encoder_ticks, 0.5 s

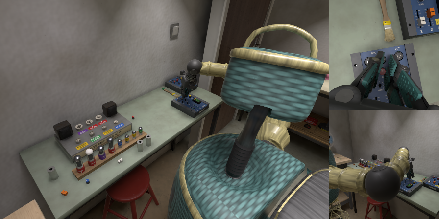R joints 126 70 61 116 85 79 61, 703 -424 90, 34 -9 -93, -29 -96 -1, 13. Torso joints 485. Base. Camera -89 347 741, 64 -50 -59, -59 -81 5
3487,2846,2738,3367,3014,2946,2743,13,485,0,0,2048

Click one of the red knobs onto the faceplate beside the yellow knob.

3492,2851,2733,3373,3008,2963,2781,0,485,0,0,2048
